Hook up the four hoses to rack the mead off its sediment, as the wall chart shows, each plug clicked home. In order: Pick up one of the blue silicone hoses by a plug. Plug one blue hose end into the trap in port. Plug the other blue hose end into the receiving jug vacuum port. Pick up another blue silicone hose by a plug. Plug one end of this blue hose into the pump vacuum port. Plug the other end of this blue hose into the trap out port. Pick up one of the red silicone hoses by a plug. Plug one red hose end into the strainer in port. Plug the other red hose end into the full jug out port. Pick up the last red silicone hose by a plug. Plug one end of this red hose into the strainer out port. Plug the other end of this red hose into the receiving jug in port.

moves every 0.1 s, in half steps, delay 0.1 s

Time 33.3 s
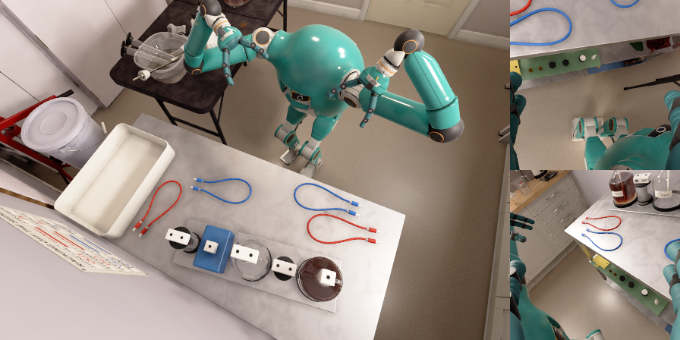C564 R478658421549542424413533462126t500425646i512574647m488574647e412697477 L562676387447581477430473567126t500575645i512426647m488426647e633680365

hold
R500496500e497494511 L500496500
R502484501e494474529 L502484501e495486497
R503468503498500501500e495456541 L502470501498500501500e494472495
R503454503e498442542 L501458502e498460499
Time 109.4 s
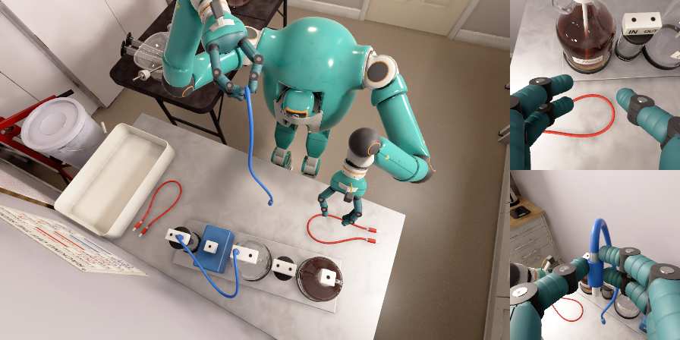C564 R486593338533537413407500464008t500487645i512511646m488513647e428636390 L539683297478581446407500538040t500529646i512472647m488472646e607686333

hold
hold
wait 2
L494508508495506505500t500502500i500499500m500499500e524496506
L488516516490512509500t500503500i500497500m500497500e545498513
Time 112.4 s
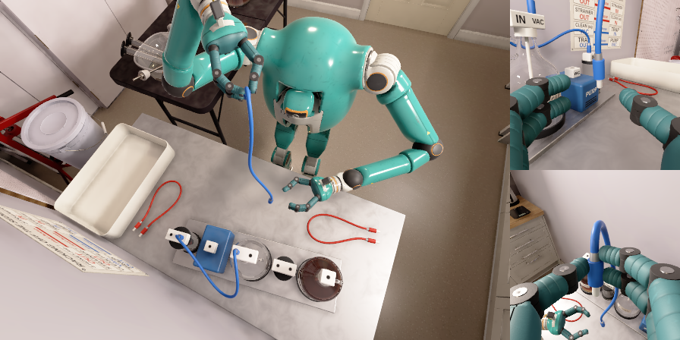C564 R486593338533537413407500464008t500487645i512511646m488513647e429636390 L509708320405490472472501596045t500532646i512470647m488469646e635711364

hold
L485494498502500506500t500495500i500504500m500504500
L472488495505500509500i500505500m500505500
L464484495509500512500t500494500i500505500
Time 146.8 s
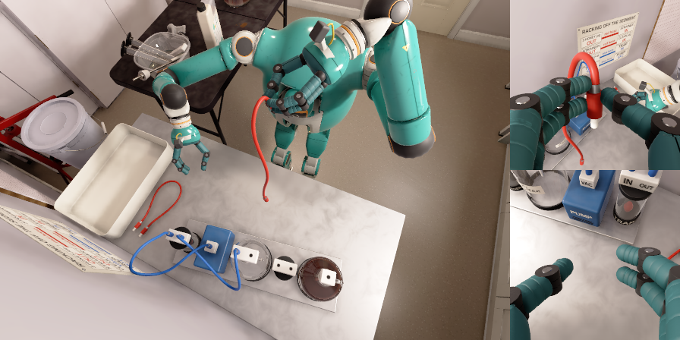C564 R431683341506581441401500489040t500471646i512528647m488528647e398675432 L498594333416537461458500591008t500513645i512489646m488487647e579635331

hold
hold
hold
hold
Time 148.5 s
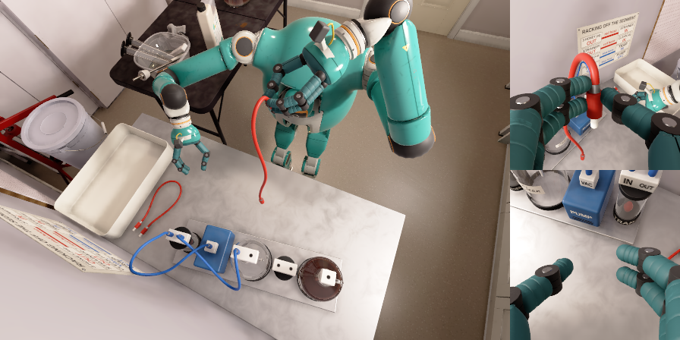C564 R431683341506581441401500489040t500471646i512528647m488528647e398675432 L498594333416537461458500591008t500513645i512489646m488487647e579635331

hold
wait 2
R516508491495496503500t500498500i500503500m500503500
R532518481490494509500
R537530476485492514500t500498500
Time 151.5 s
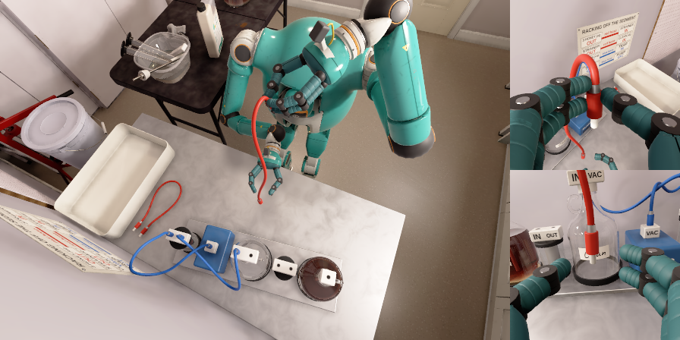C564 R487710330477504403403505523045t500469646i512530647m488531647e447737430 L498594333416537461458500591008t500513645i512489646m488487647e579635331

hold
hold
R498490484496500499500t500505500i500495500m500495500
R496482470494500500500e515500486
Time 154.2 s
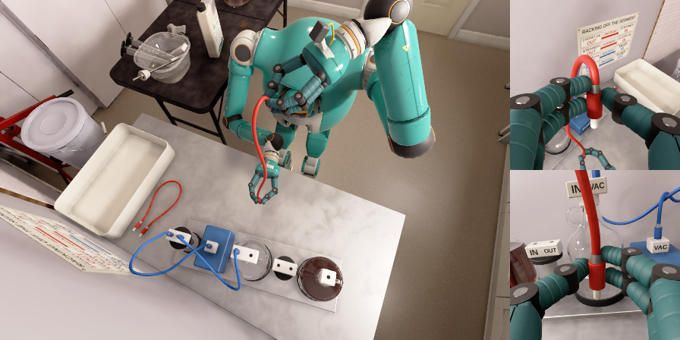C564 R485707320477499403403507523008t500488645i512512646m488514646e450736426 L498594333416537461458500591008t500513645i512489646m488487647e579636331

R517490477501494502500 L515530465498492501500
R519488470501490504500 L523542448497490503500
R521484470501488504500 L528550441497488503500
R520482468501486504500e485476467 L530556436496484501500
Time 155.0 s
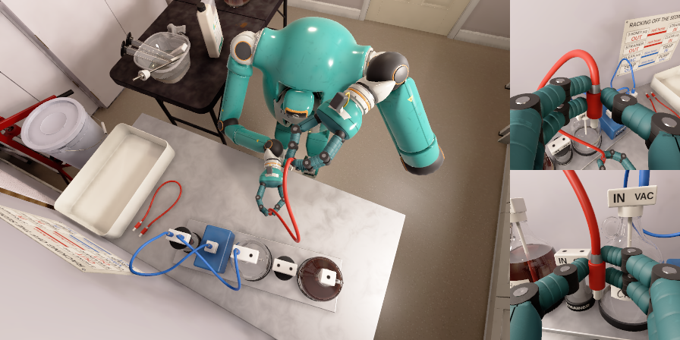C564 R495701307496500400400501504008t500488645i512512646m488514646e447729414 L509615308425531442439503579008t500513645i512489646m488487647e594655327

R524482452501480504500 L534558427491474505500
R523486448501480504500e482458457 L536558426491472506500
R521486447502482506500 L536556424491472506500
R518488443501488504500 L536554424491474505500
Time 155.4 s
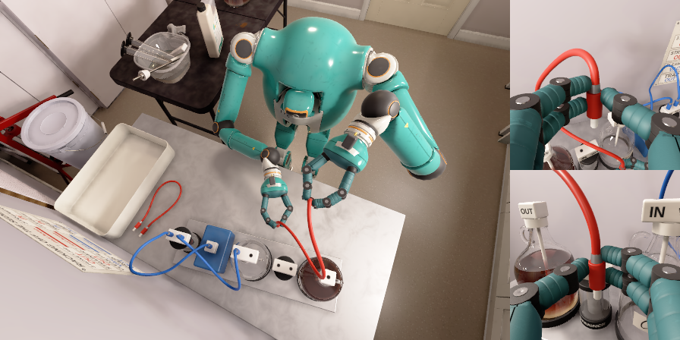C564 R500698296511501401401497489008t500488645i512512646m488514646e444721405 L517627291438524425424505565008t500513645i512489646m488487647e603668329

R517492441 L536554424489474505500
R515494440 L538554424489474507500e525548516
R513496441 L536556426491474506500e519546516
R510500444e544490472 L535560429491476506500e510550516
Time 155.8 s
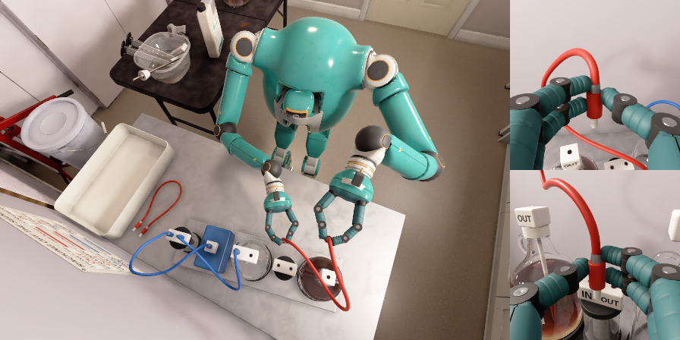C564 R504696282514501401401496486008t500488645i512512646m488514646e448714396 L526639273453515413413506548008t500513645i512489646m488487647e608679332

R508504446 L528570435491478506500e505558517
R508510452 L520580449491478505500e499562519
R506512461 L512584466491480505500e494562522
R504516468 L504580482493486504500
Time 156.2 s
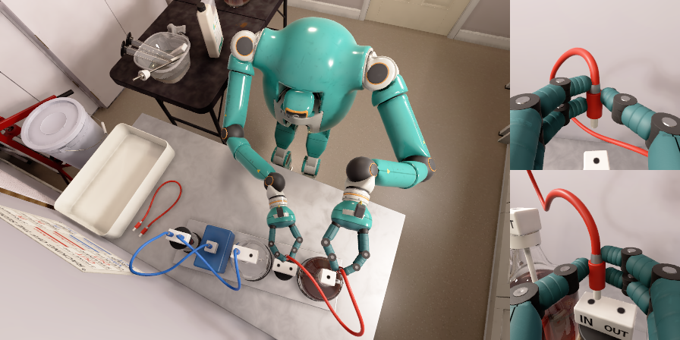C564 R506697271514501401401496486008t500488645i512512646m488514646e456711390 L532656260468508406406505532008t500513645i512489646m488487647e610691336

R503514472e533498491 L500570492495492503500
R504516476e534502495 L498558494
R503516481e528502497 L498542494500498500500
R501508489 L497522497
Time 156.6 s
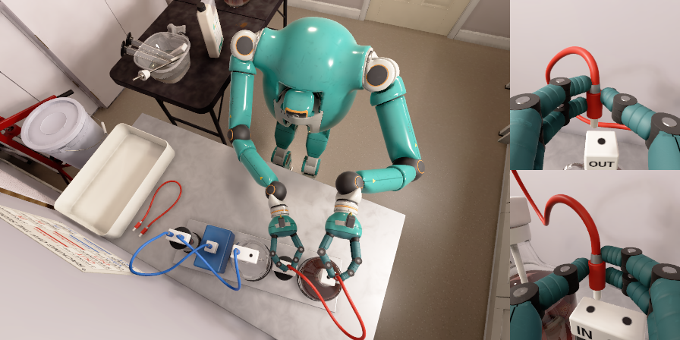C564 R507701264514501401401496486008t500488645i512512646m488514646e464711388 L532671258473505404404504527008t500513645i512489646m488487647e608703341

hold
L500500500
hold
hold
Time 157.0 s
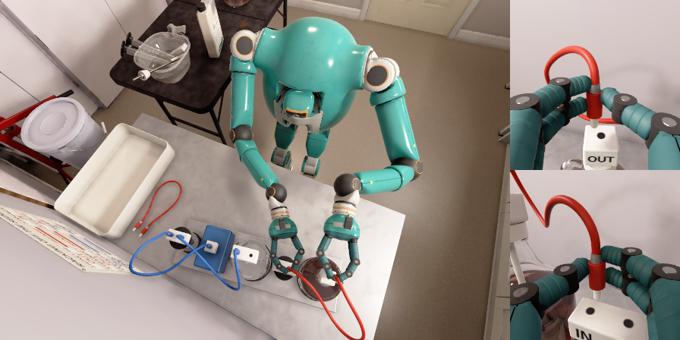C564 R507701264514501401401496486008t500488645i512512646m488514646e465711388 L531672258473505404404504527008t500513645i512489646m488487647e608703341

hold
hold
L501498502
hold
hold
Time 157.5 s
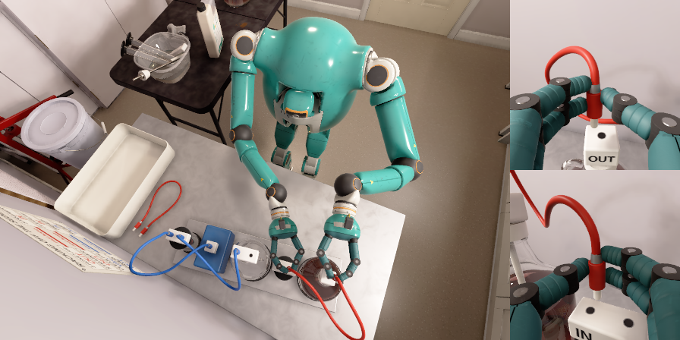C564 R507701264514501401401496486008t500488645i512512646m488514646e465711388 L532672258473505404404504527008t500513645i512489646m488487647e608703342

hold
R505506505502500499500
R511512510501500498500
R510514508
R503512503
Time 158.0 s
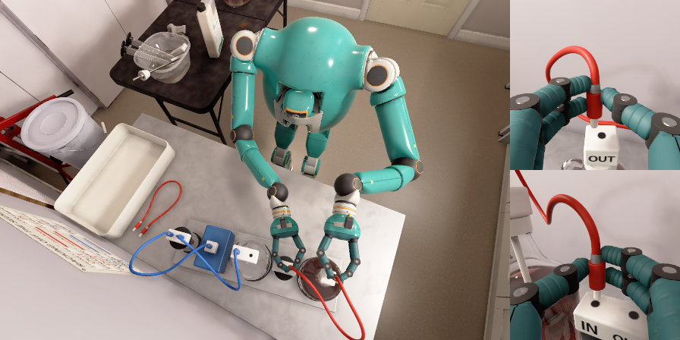C564 R508703265514502401401497486008t500488645i512512646m488514646e466712389 L532672258473505404404505527008t500513645i512489646m488487647e608703342

R499510498
R501508496
R503504495
R501504498
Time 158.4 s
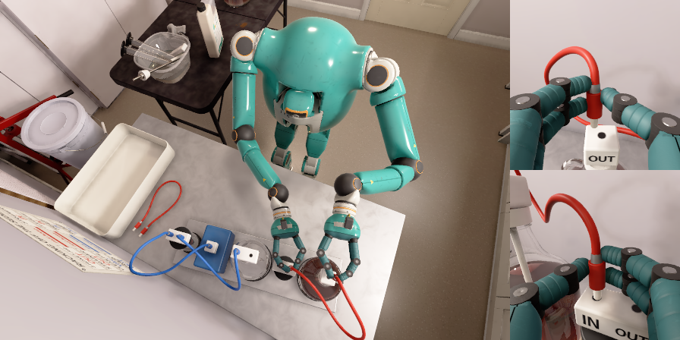C564 R508705265514502401401497486008t500488645i512512646m488514646e467713389 L532672258473505404404505527008t500513645i512489646m488487647e608703342

R499504498
R498506501
R500506500
R500506500
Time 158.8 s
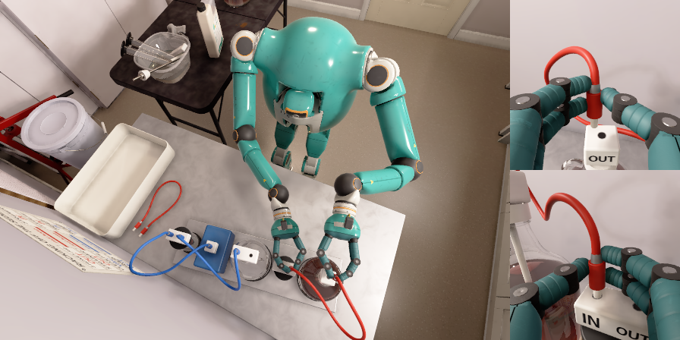C564 R508706264514501401401497486008t500488645i512512646m488514646e468713389 L532672258473505404404505527008t500513645i512489646m488487647e608703341

hold
hold
R500504500t500524487i500481491m500480491
R501510502t500536475i500470484m500469484
R501516502t500541468i500466479m500465479
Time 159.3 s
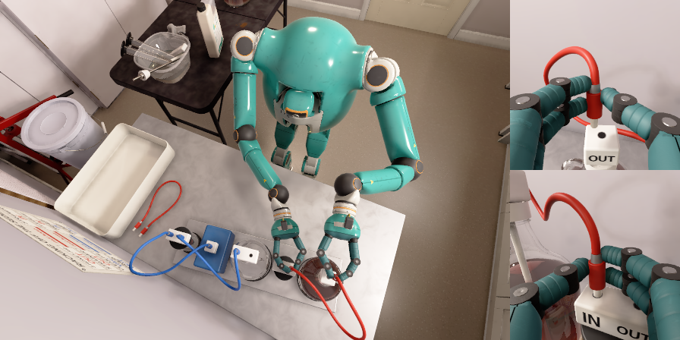C564 R509706265514501401401497486007t500489644i512512646m488514646e469714390 L532672258473505404404505527008t500513645i512489646m488487647e608703342

R498520501i500466479
R498524501t500540468i500466479m500464479
R498528501
R496528501
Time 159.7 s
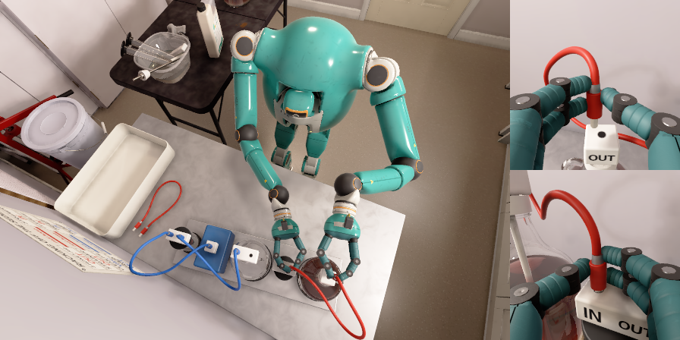C564 R509707265515500401401497485006t500490644i512512646m488514646e470714390 L532672258473505404404505527008t500513645i512489646m488487647e608703342

R496532501
R496538499
R496542499
R494542502
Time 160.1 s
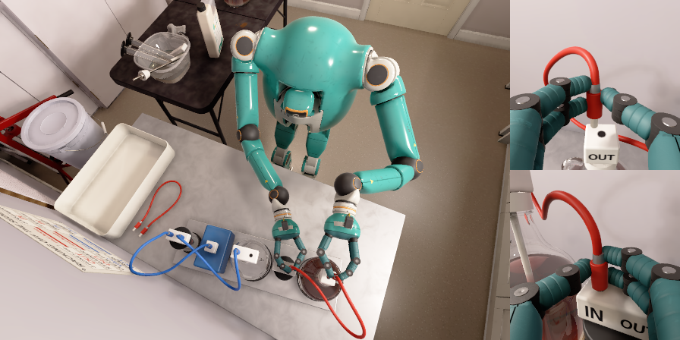C564 R509708264515499401401496485006t500491643i512512646m488515647e472715391 L532672258473505404404505527008t500513645i512489646m488487647e608703342

R494538502
R494540502
hold
R494540502 L501498496
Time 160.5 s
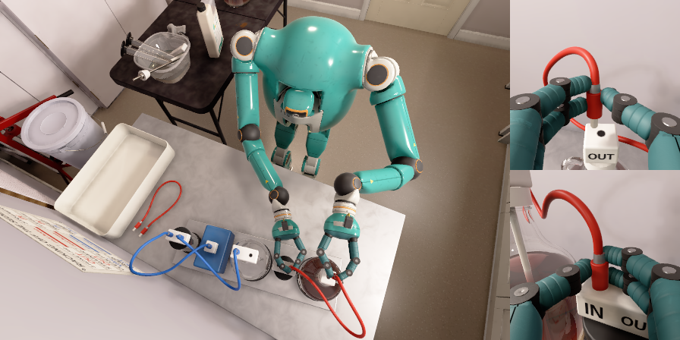C564 R509709264515499401401496485005t500491642i512513646m488515647e473715391 L532672259473505404404505527008t500513645i512489646m488487647e608704342

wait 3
R494530502
R494520502
R494516502
R494514502
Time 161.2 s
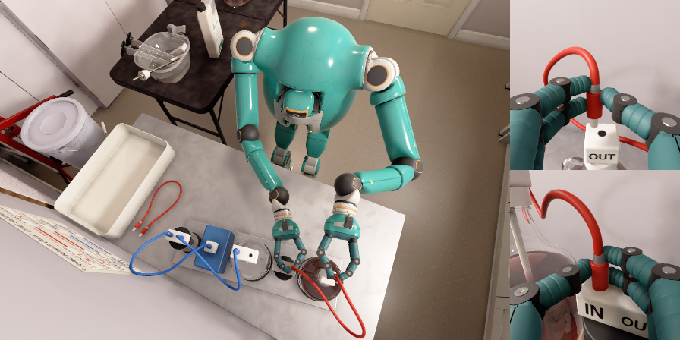C564 R509709264515500401401496485005t500491642i512512646m488515647e471715391 L532672258473505404404505527008t500513645i512489646m488487647e608704342

hold
Rt500537471
hold
hold
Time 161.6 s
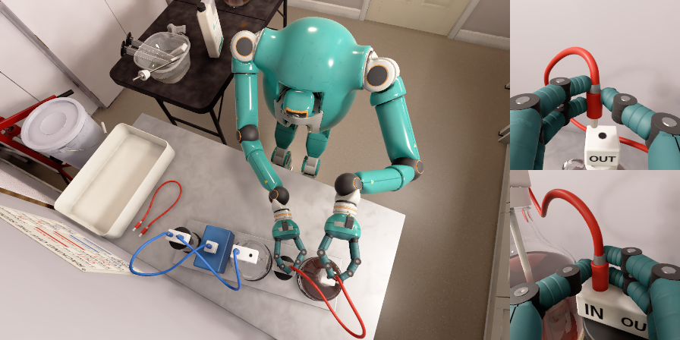C564 R509709264515501401401497485005t500492642i512512646m488515647e471715390 L532672258473505404404504527008t500513645i512489646m488487647e608703341

hold
hold
R494508502
R494500502
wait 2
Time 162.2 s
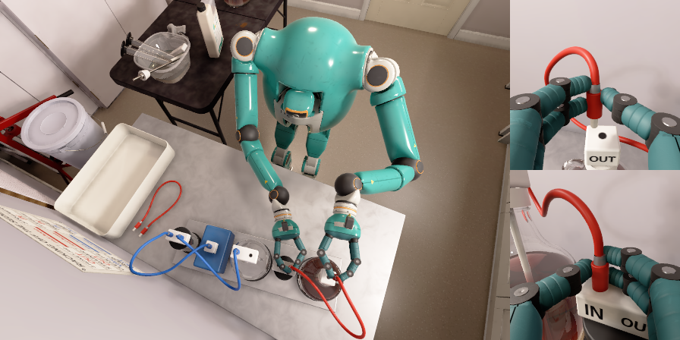C564 R509709264515501401401497485004t500492642i512512646m488515647e470715390 L532672258473505404404504527008t500513645i512489646m488487647e608703341

hold
hold
hold
hold
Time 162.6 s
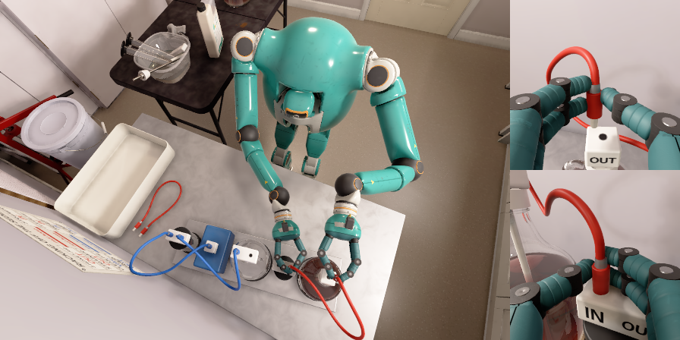C564 R509708263515501401401497485000t500494641i512507644m488511646e471714390 L532672258473505404404504527008t500513645i512489646m488487647e608703341

Rt500532474i500475484m500471481
hold
hold
R491502521
R491500519
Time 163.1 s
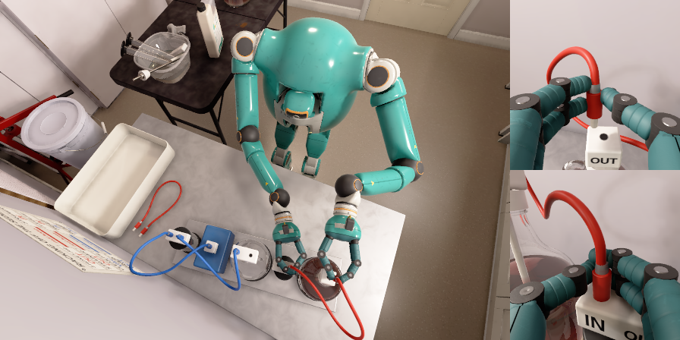C564 R510708262515501401401497485000t500497640i512503642m488507644e472713389 L532672257473505404404504527008t500513645i512489646m488487647e608703341

hold
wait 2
Rt500528478i500478486m500474484 L489500511496500501500
R489502520t500512493i500492496m500488494 L481504515495500503500
Rt500491503i500510503m500506501 L487508512
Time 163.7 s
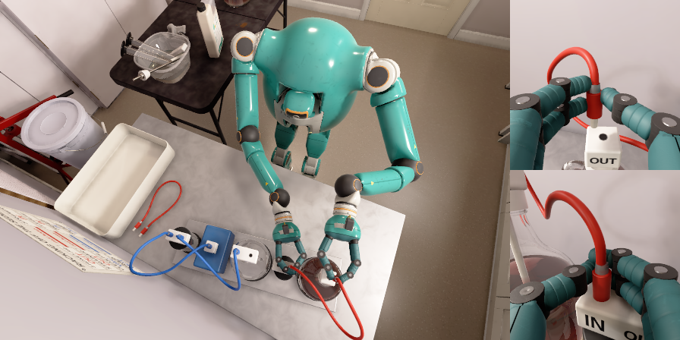C564 R510708262515501401401497485000t500497640i512503642m488507644e472713389 L531672258473504404404504527008t500513645i512489646m488487647e608704342

Rt500483505i500517504m500513502 L494508508498500501500
R490502517t500482504i500518503m500514501 L497510505
R495500512t500485502m500512501 L498514501
R495498514504500501500t500493501i500505501m500505501 L501512496
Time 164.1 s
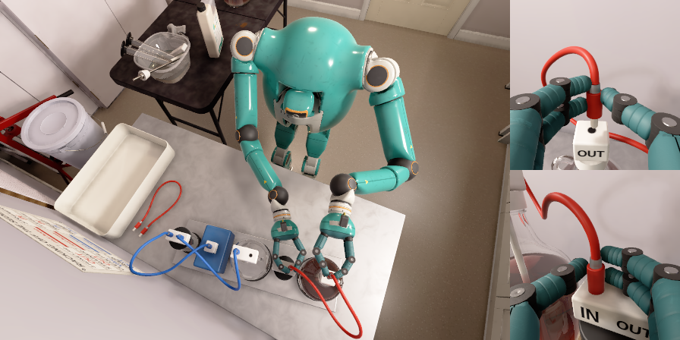C564 R508708264514501401401497486016t500483645i512516646m488517646e470715390 L529674260473502404404503527008t500513645i512489646m488487647e606707343

R497496526509500502500t500499500i500500501m500500501 L500510494
R494494541513500501500t500503500i500499500m500498500e449500510 L497506497
R495492549517500502500e444498509 L498504499
R494492547515500502500e453498510 L498504501
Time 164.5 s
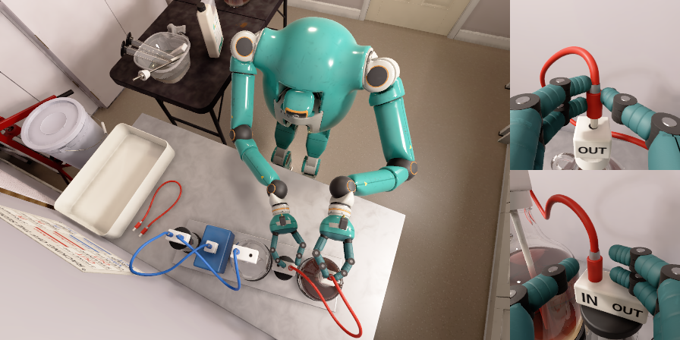C564 R507708270514507401401497486026t500477646i512520647m488521647e462715392 L529676258473502404404504527008t500513645i512489646m488487647e606707343

R496496540513500503500t500498500i500503500m500502500 L500508500
R498496523t500497500m500503500 L500508500
L500510500
hold
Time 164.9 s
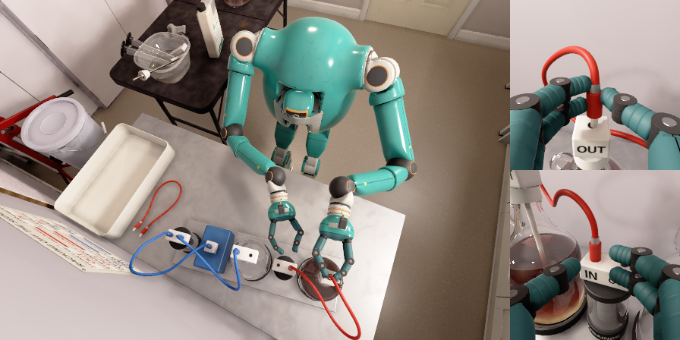C564 R506707279514517402401497486027t500477646i512522647m488522647e455715394 L529676259473502404404503527008t500513645i512489646m488487647e606708344

hold
hold
hold
L500500500
L500490500e504488491
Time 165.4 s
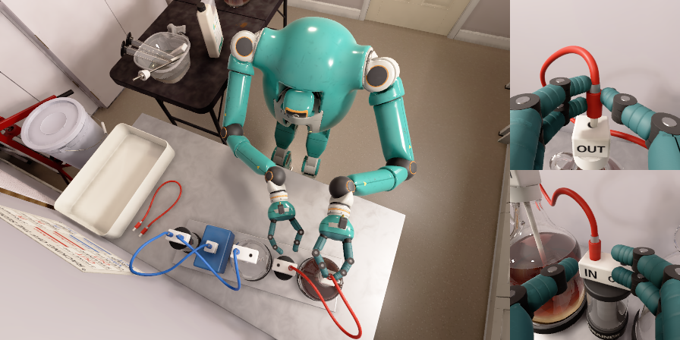C564 R506707279514517402401497486030t500476646i512523647m488523647e455715394 L529676259473501404404503527008t500513645i512489646m488487647e606708344

L501484498
L500484500
hold
L500498500
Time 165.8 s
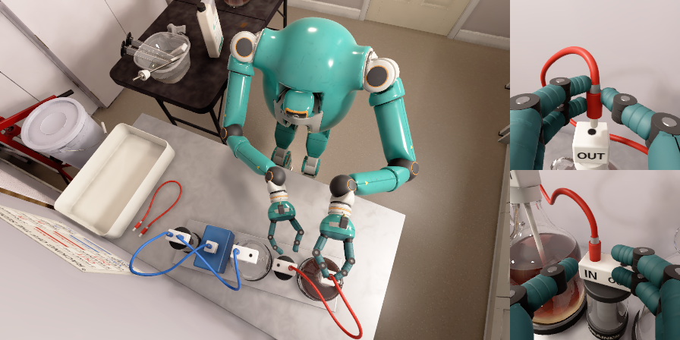C564 R506706279514516402401497486030t500476646i512523647m488523647e455715394 L529674259473502404404503527008t500513645i512489646m488487647e606706342

hold
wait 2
L502508499
L504516499499500498500
L503514497
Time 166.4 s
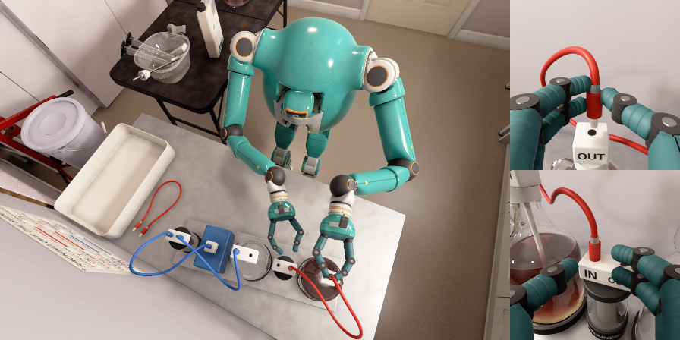C564 R506707279514516402401497486030t500476646i512523647m488523647e455715394 L529674259473502404404503527008t500513645i512489646m488487647e606706342

L501508496
L499504496
L499506496
L499506498
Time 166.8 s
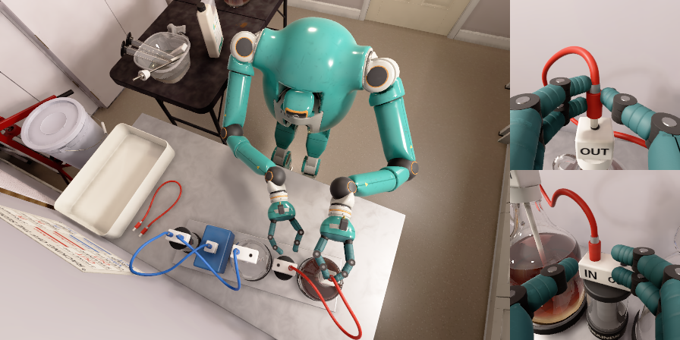C564 R506707279514516402401497486030t500476646i512523647m488523647e455715394 L529676258473502404404504527008t500513645i512489646m488487647e607707343

L500508500
L500510500
L500508500
hold
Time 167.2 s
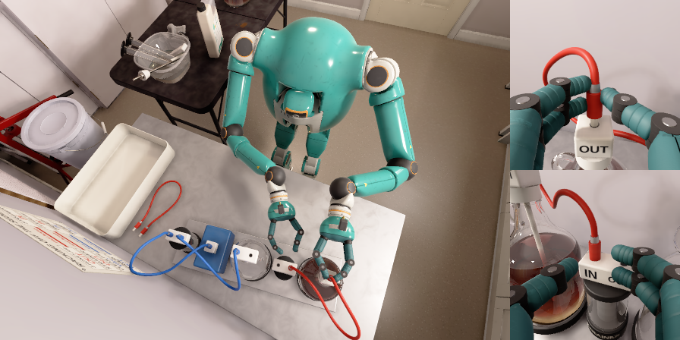C564 R506707279514516402401497486030t500476646i512523647m488523647e455715394 L529677258473502404404504527008t500513645i512489647m488487647e607708344

hold
hold
L501508498t500474486i500519491m500521490
L501512498t500462473i500530482m500532482
L501518498t500458467i500534478m500536478
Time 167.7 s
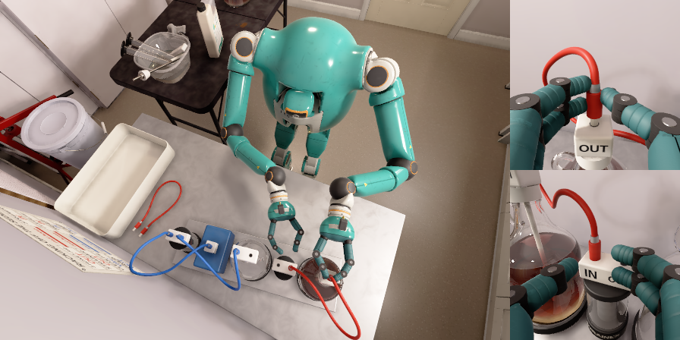C564 R506707279514517402401497486030t500476646i512523647m488523647e455715394 L529677258473502404404504527008t500513645i512489647m488487647e607708344

L501522498t500458466m500537477
L501526498i500535478
L501532498t500459467
L501532498t500459468
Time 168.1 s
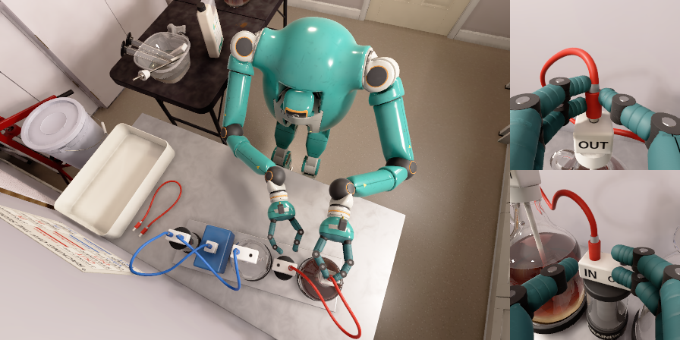C564 R506707279514517402401497486030t500476646i512523647m488523647e455715394 L529679258473501404404504527007t500511644i512489646m488487647e607709345

L501536496
L501538496
L503542495
L503544495
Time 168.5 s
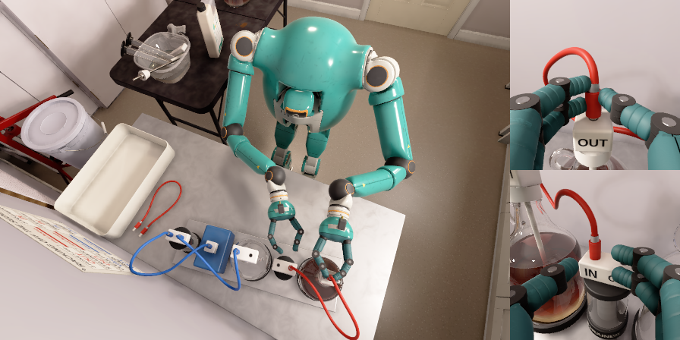C564 R506707279514516402401497486030t500476646i512523647m488523647e455715394 L529679258473499404404504527006t500511644i512489646m488487647e606710345

L503546495
hold
L502538493
hold
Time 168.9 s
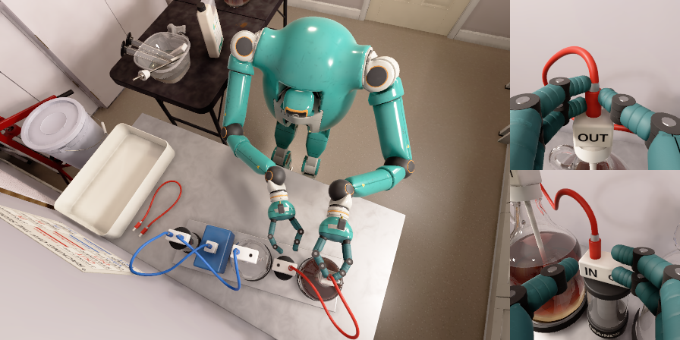C564 R506707279514516402401497486030t500476646i512523647m488523647e455715394 L529681259473498404404504527006t500511644i512489646m488487647e607712346

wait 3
R501500496 L502530493
L502522493
L502518491
hold
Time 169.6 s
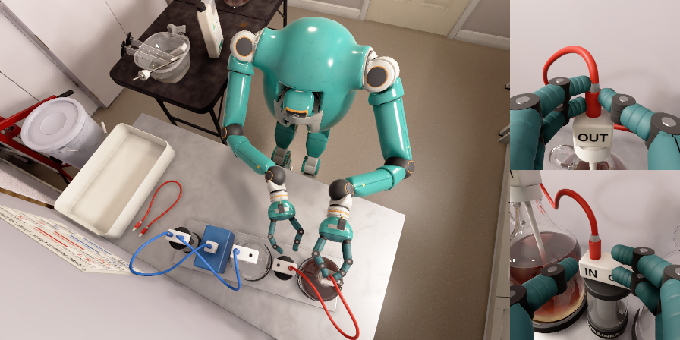C564 R506707279514517402401497486030t500476646i512523647m488523647e455716394 L529680259473499404404504527006t500511644i512489646m488487647e606711346

L502518493
hold
hold
L502510493
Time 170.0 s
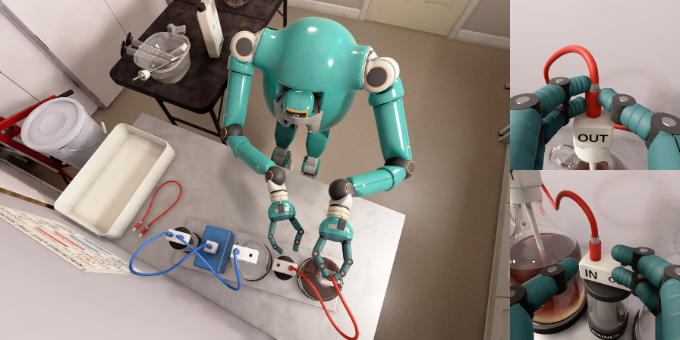C564 R506706279514516402401497486030t500476646i512523647m488523647e455715394 L529680259473500404404504527006t500511644i512489646m488487647e606711346

L502502493
L502500493
L500498494
hold
